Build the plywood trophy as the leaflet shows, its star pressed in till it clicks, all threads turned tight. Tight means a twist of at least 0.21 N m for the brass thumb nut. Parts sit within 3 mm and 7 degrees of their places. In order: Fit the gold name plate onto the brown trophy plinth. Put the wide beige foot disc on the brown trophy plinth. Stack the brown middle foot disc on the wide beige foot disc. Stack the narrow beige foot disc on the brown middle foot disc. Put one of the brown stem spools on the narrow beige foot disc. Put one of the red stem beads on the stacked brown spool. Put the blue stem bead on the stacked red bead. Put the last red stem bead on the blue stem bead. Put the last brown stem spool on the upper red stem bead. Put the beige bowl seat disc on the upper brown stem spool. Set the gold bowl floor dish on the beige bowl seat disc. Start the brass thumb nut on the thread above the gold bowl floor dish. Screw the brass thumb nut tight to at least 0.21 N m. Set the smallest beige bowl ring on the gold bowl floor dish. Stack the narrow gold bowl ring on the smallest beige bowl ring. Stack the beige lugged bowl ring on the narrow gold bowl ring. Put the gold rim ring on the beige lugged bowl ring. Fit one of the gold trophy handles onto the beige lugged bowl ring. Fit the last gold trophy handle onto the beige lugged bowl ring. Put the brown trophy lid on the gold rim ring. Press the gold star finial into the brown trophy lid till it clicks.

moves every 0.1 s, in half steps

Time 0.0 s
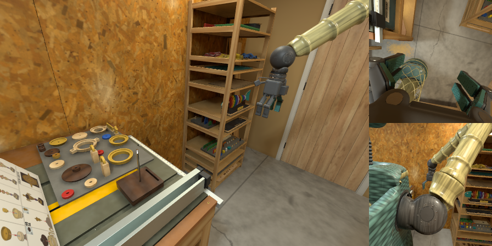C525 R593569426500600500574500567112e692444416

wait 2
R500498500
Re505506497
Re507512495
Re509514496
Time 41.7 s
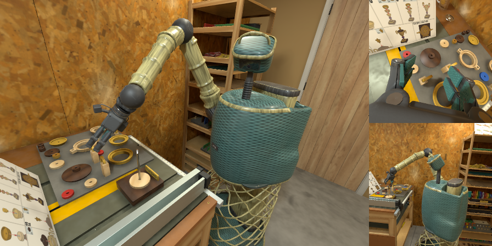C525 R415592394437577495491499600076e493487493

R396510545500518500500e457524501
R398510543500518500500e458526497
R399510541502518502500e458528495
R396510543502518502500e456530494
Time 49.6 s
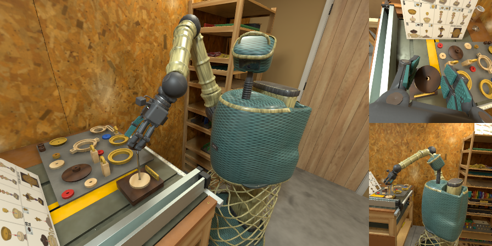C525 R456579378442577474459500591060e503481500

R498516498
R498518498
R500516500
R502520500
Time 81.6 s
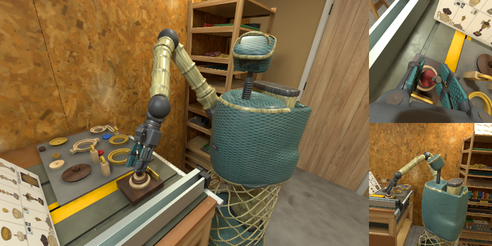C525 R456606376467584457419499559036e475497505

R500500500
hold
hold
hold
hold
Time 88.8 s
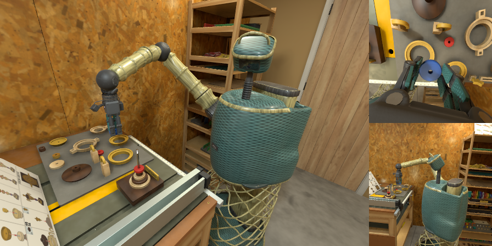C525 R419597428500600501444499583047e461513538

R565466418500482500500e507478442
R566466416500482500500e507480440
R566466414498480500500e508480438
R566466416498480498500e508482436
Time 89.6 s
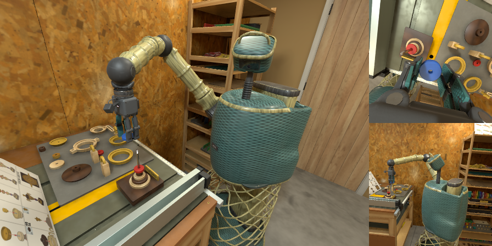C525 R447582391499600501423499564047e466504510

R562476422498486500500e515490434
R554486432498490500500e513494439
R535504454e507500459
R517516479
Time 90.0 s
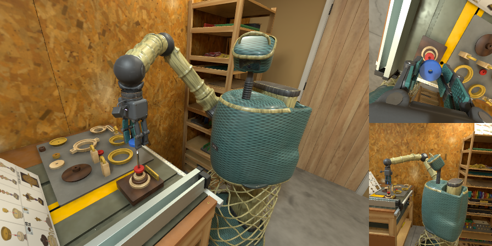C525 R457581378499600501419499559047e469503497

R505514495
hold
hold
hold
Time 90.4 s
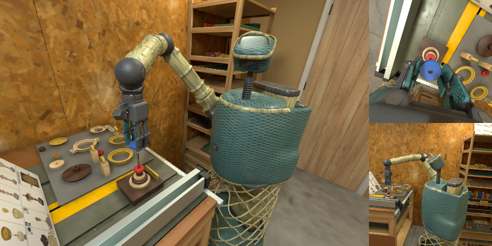C525 R457582378500600500420500559047e469503496

R498506502502498498500
R498512502
R498516500
R500516500502500500500
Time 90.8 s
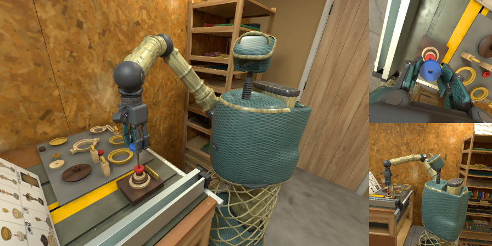C525 R457585378500600501419500559047e468504496

R500516500
R500518500
R500528500
R500540500e487514495
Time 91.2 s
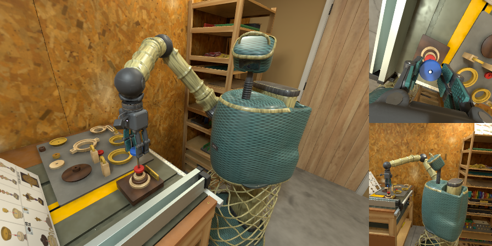C525 R457590378500600502419499559047e467505494

R500552500e483518492
R498560500e486516491
R500558500e486514489
R500550500e488514489
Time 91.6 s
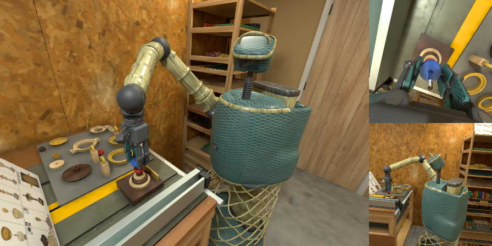C525 R457602378500600502419499559047e464508492

R500536500e492510492
R500520500e495506495
R500506500e498502498
R500502500500500500512
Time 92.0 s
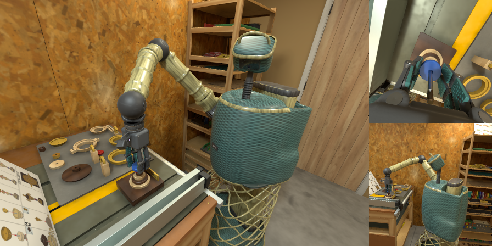C525 R457606378500600502419499559047e463510491

hold
hold
hold
hold
hold
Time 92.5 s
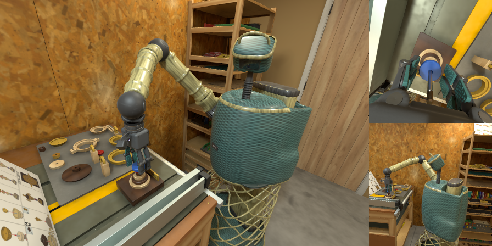C525 R457606378501600502419499559059e463510491

R502486500
R502468500
R500440502500498500500
R495420503500498500492e515482518
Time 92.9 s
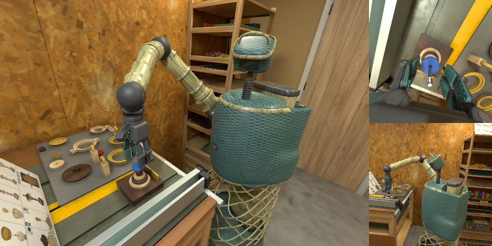C525 R457597379500600502419499558059e465508493

R490410508500496500500e513484523
R482414515500494500500e510486527
R468446526e499496531
R453484537500496500500e486506536
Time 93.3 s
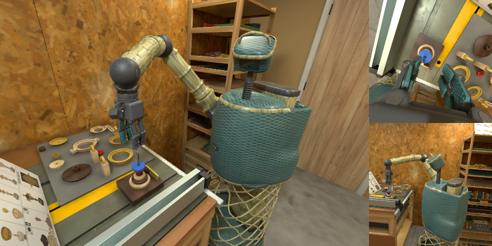C525 R451582383500600502417499555051e466505499

R435508551500494500500e475518548
R423516563500494500500e471524555
R417520570500494500500e471528559
R415520569500494502500e473528559
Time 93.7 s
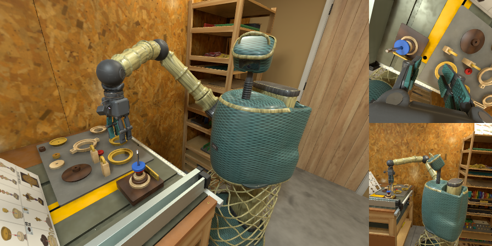C525 R435586397501600501414500551051e460510511

R415520567500494502500e475528556
R415520567502494500500e476530554
R417518568502494500500e479530551
R415518569500494500500e481530551
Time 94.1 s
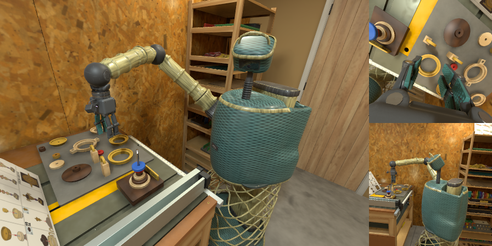C525 R416590412500600501412500547051e455517523

R417518568500492502500e481530547
R420518566500494502500e482530543
R427520560500494502500e486528536
R440526550500494500500e486528528
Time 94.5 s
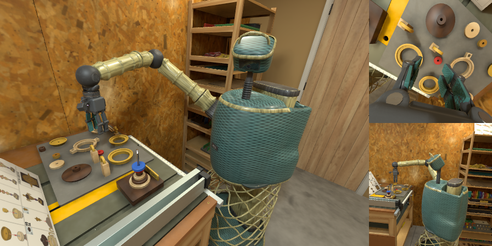C525 R399595426500600500410500543051e451523533

R456550533502496500500e482530518
R473578521502496502500e479534512
R485594511500494502500e478536507
R495588505e481532504
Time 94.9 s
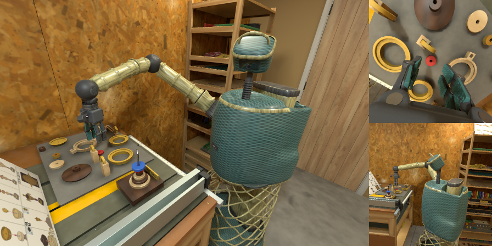C525 R394611430500600501408500539051e447531536

R500564502e486522499
R500538500e492514498
R500516500
hold
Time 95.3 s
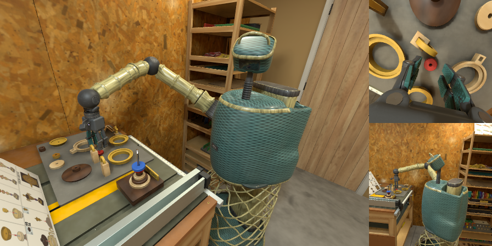C525 R393619430500600501408500539051e445534536

hold
hold
hold
R500512498
R502524498500498498500
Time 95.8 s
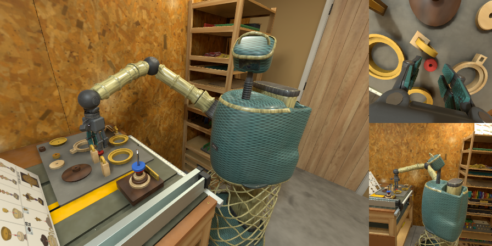C525 R394621430500600501408500539051e444535536

R502536498
R500540500
R500532500e490514498
R500520500e492512500
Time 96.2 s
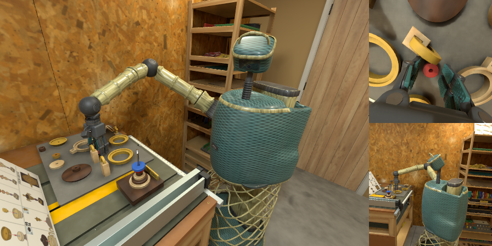C525 R394628430501600501408500539051e443537535

R500508500
hold
hold
R500500498500500500460
R500500498500500500460
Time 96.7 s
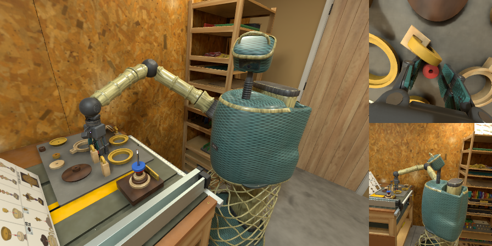C525 R394629430501600501408500539050e442538535

R500500500500500500460
R502498500500500500465
hold
hold
R500500500
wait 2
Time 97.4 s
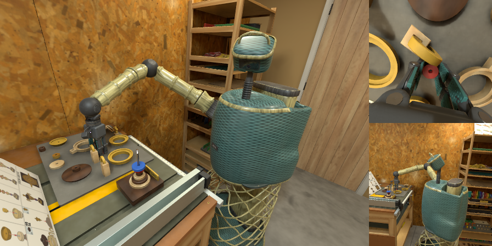C525 R394629430501600501408500539035e442538535

hold
R500488498
R500472498
R502446498
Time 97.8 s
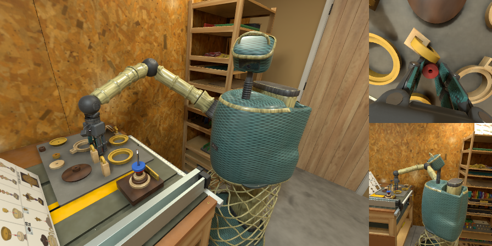C525 R394625430501600501408500539035e443537535

R504422499502498500500e516474503
R508406493502494500500e518472502
R513402488500492500500e521468498
R525420481500492500500e518470492
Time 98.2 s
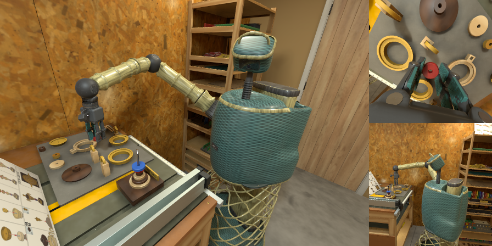C525 R396605429500600501406500535035e447530536

R538440469500492500500
R553460454500492500500
R565468445500492500500
R575470439500492500500e510476463
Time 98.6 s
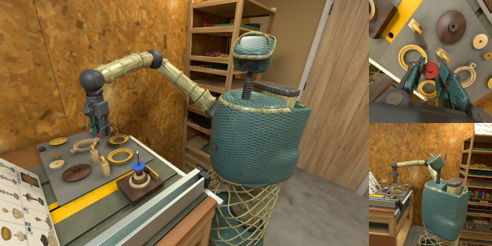C525 R408596418500600501404500529035e450524530

R580470436500492498500e511478461
R579470438500490498500e513476458
R577470437500490500500e516474456
R580468436500492500500e517474452
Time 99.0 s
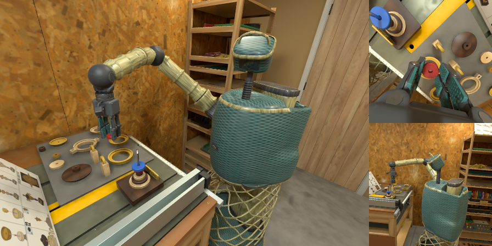C525 R425589405500600501402499522035e454518521

R580470436500492498500e517476451
R578470435498490498500e518476449
R578470435498490500500e519478449
R580470436500492500500e522478446
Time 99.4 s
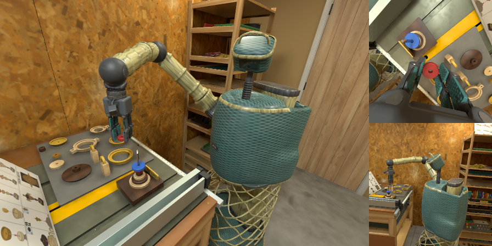C525 R442583391500600501401500515035e458513510

R577472437500492500500e523480444
R568480443500494500500e519484449
R557490453498496500500
R535508473498498498500
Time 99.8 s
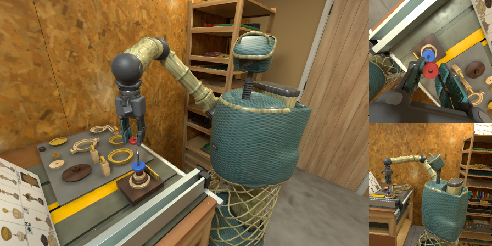C525 R456579379500600501401499511035e462509499

R517518487500498498500
R503516497
hold
hold
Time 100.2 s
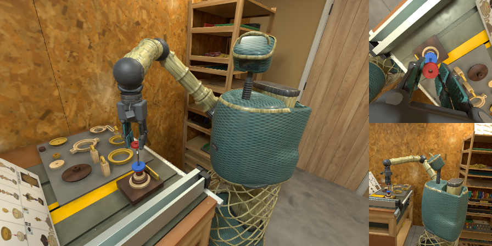C525 R457582378500600501401500511035e462509497

hold
hold
R502508500
R502516500
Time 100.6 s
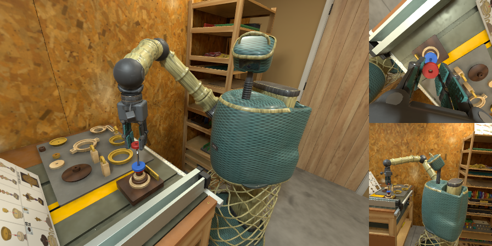C525 R457583378500600501401500511035e462509497

R502518498
R500518498
R500518500
R500522500
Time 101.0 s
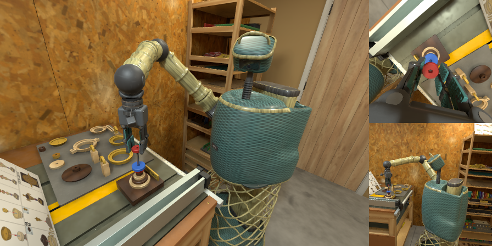C525 R457587378500600501401500511035e462510496

R500538500e486514499
R500554500e482520496
R500560500e485518495
R502556500e487516493
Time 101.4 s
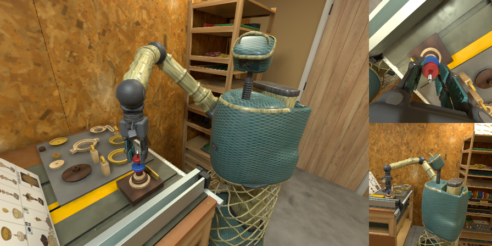C525 R457598378500600501401500511035e459514495

R502540498e491512496
R500524500e495508497
R500510500e498502500
R502502500500500502512e498500502
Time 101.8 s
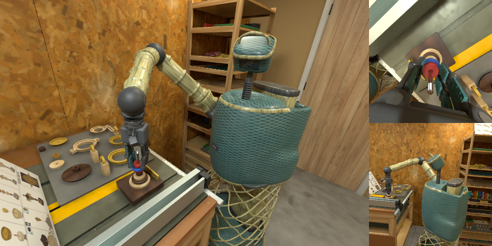C525 R457603378500600501401500511035e457515494

Re500500502
R500500498500500500500
hold
R500498500
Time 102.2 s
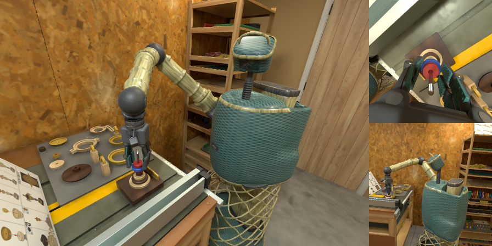C525 R457603378500600501401500511047e457515494

hold
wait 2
R500488500
R500472500
R498446502
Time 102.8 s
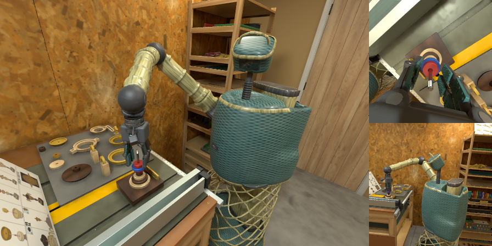C525 R457600378500600501401500511047e458514495

R493424503e513482515
R480412508
R464418513498502500493
R444450520496504499500
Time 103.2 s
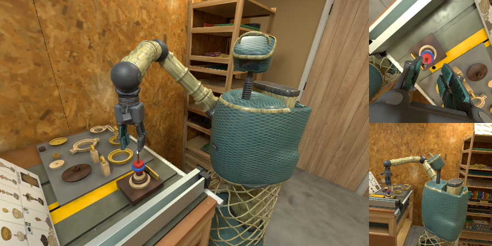C525 R453583380500600500401500511041e461510499

R424486530496508501500e482514535
R408512535493514503500e474524543
R404522534489520502500e475526548
R404524536487522503500e477524548
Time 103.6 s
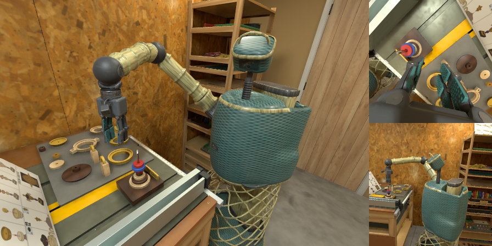C525 R434583387499600495402500521040e456515508

R406522537487520503500e479522549
R406524537489520506500e482522543
R404524536489522506500e483524541
R404522536489522506500e483524539
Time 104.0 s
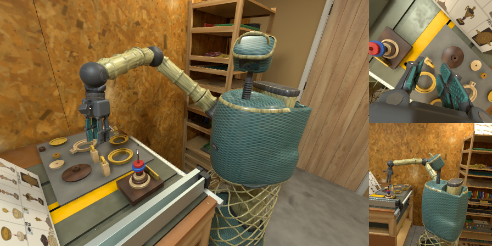C525 R416588394495599487406500535040e452520517

R404522536487522505500e486524536
R404524536488522508500e487524532
R402524536488522508500e485524530
R404522536490522508500e486522526
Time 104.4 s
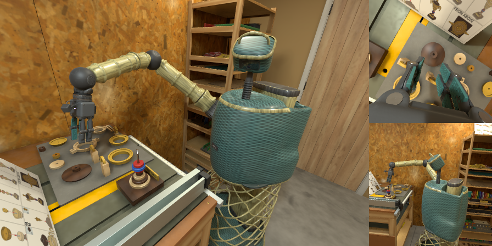C525 R392594403488597479414500552040e448525525

R404522536490522510500e487522522
R404524534490522510500e488522518
R404522534490522510500e488524516
R404522536490522510500
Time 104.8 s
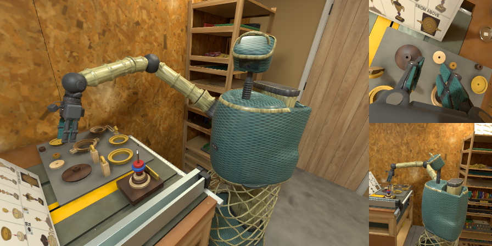C525 R373598410479594475423500563040e445531528

R404522536490520510500
R404522536492522510500
R404522536492522510500e485524501
R404522534491522512500e484528498
